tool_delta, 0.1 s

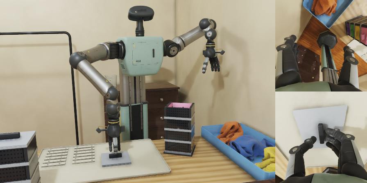R -138 544 1314, 1 100 0, -17 0 99, 26, tips 0 -23 145, 23 21 147, 0 21 147, -23 21 147. L 479 162 1704, 0 100 0, -72 0 -70, 126, tips 0 76 145, 23 -74 147, 0 -74 147, -23 -74 147. Base. Camera 607, -1 17 99, 100 3 0

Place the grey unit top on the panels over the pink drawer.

R499500515500500500501t500500500i500500500m500500500r500500500 L500500500 B500500500
